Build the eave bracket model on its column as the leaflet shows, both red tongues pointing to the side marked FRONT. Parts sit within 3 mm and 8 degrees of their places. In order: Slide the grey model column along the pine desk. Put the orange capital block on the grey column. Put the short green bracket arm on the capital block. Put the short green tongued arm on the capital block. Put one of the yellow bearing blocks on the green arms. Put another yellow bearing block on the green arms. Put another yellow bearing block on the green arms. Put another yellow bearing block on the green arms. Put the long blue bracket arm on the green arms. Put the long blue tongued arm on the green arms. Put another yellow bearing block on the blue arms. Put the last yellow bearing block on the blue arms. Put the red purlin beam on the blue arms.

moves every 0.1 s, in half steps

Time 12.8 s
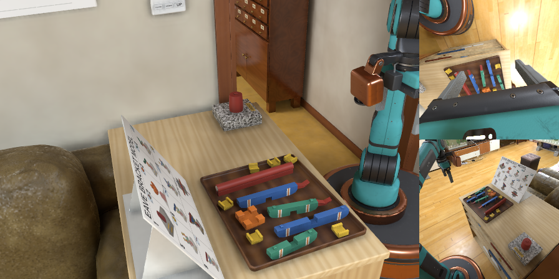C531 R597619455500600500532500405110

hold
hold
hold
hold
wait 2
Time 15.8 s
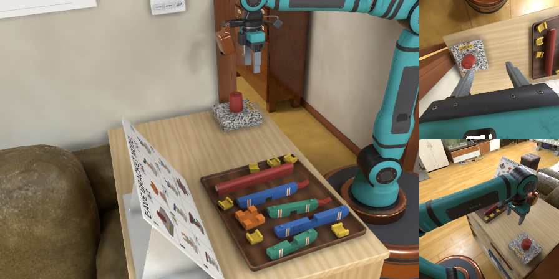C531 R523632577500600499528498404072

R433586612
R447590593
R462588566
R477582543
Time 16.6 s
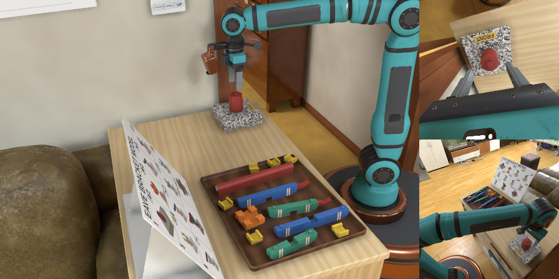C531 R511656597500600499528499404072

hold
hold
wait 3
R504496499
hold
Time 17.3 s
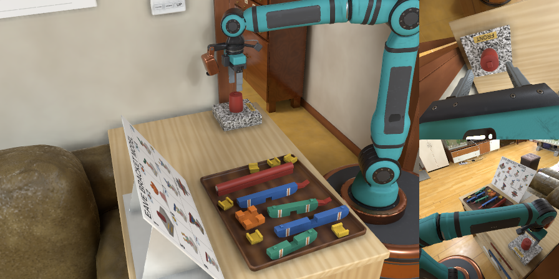C531 R512657597500600499528499404072

hold
R502496499
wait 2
R502514499
R503534497
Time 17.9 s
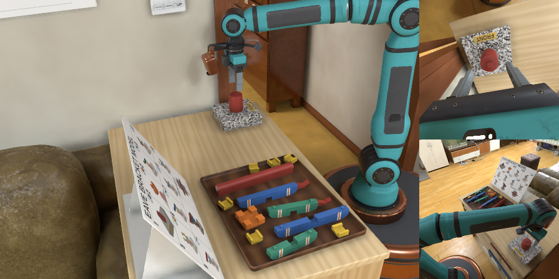C531 R512657597500600499528499404072

R501554496502502501500
R501566496
R502572499
R502572499
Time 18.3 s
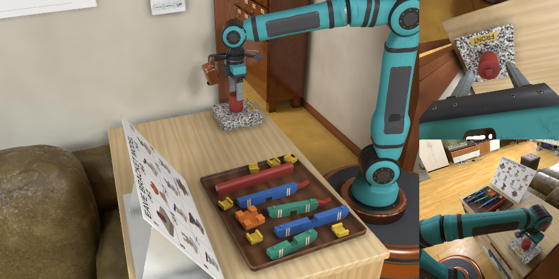C531 R511666596500600500528500404072

R502562501
R502550501
R502534501
R502524499
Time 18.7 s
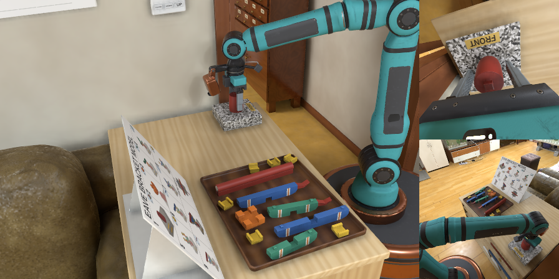C531 R512677597500600500528500404072

hold
hold
hold
hold
R502498501500500500473
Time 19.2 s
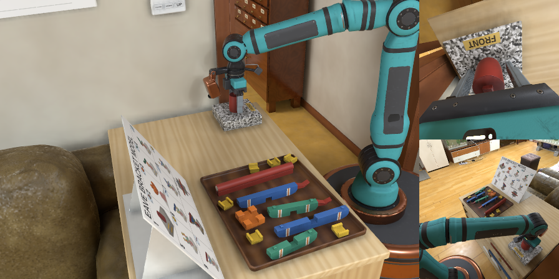C531 R512679596500600500528500404072

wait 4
R503498497
R504496495
hold
R505494491
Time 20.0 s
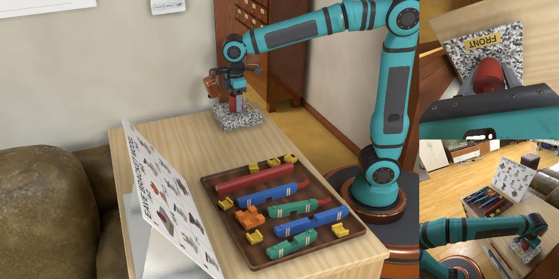C531 R512679597500600500528500404054

R505494489
R506492485
R507492483
R507492481
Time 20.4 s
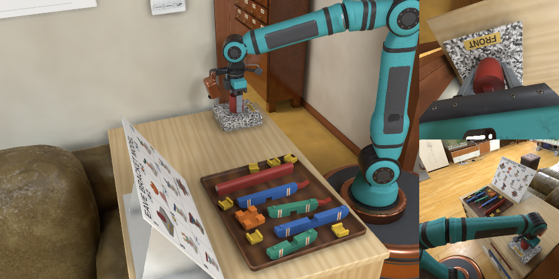C531 R512679596500600501527500404054

R507492481
R508492479
R508492479
R507492481
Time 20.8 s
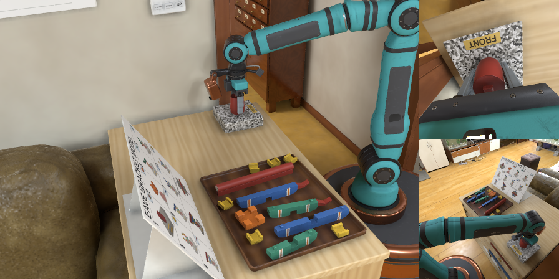C531 R513679593500600501528501404054

R507492481
R507494481
R508494479
R508494479
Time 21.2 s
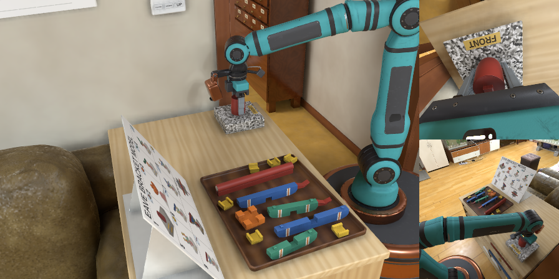C531 R513679591500600501527501404054

R508494479
R508494479
R506496479
R508496479
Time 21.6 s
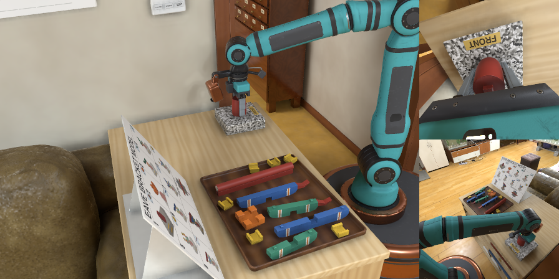C531 R514679588500600501527501404054

R505498481
R506498485
hold
hold
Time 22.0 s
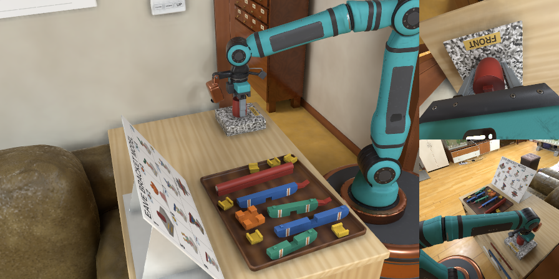C531 R514679587500600501527501404054

hold
R505498491
hold
hold
R502498499500500500500
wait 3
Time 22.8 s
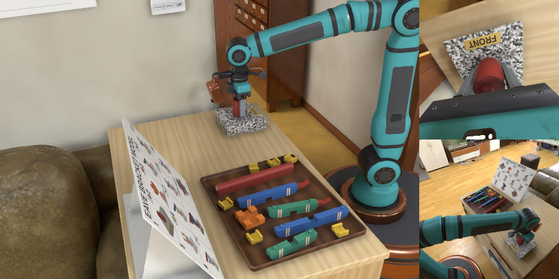C531 R514679587500600501527501404054

R502498499
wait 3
R502498499500500500522
hold
hold
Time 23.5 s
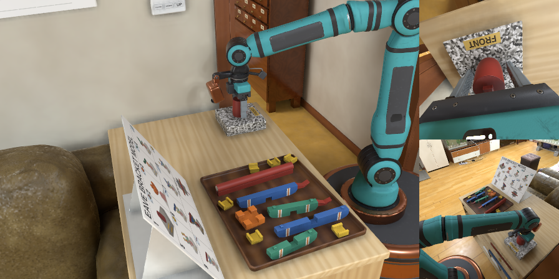C531 R514679587500600501527501404074

hold
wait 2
R503472497498498501500
R504444493
R504406493
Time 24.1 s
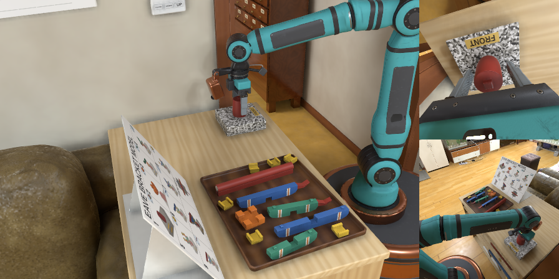C531 R515674587500600500528500404076

R504382495500500500500
R503364490
R503362474500498500500
R502392430500488500500
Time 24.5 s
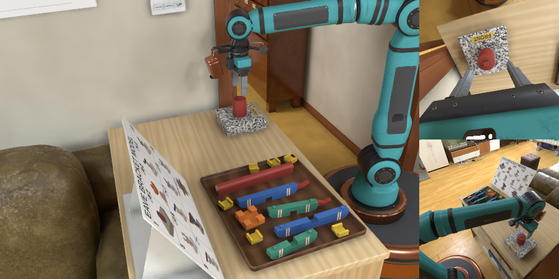C531 R515652584499600500529500404076

R502430386500474500500
R502466352500458500500
R503482337500448500500
R502490333500440500500
